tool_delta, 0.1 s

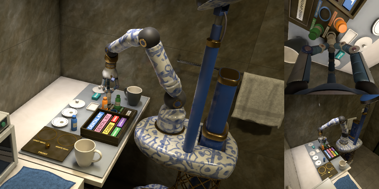R -97 837 1524, -1 100 2, -96 -1 28, 16, tips 0 -16 145, 14 8 145, -14 8 145. Base. Camera 1798, 6 48 87, 99 -11 0

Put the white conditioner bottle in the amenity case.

R501499505500500500485t500507497i493495496m507495496 B500500500
